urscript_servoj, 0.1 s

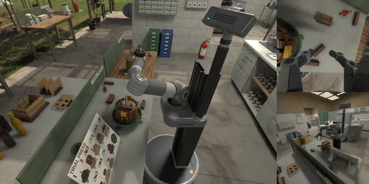R joints -39 63 -100 137 62 79 -38, 414 -272 982, 28 -24 -93, -1 -97 25, 48, tips 0 -40 176, 30 125 157, 0 31 178, -30 123 158. Torso joints 743. Base. Camera 370 878 1790, -2 -79 -61, -100 2 1
servoj([-0.6720, 1.1067, -1.7458, 2.3865, 1.0835, 1.3728, -0.6619])
rq_move(175)
set_thumb([0.000, -0.040, 0.176])
set_index([0.030, 0.125, 0.157])
set_middle([0.000, 0.031, 0.178])
set_ring([-0.030, 0.123, 0.158])
set_torso([0.743])
set_base([0.000, 0.000, 0.0000])

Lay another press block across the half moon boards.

servoj([-0.5796, 1.1871, -1.6422, 2.4037, 1.1800, 1.3831, -0.4864])
rq_move(179)
set_thumb([0.000, -0.035, 0.176])
set_index([0.030, 0.126, 0.157])
set_middle([0.000, 0.033, 0.178])
set_ring([-0.030, 0.125, 0.156])
set_base([0.000, 0.000, -0.0001])
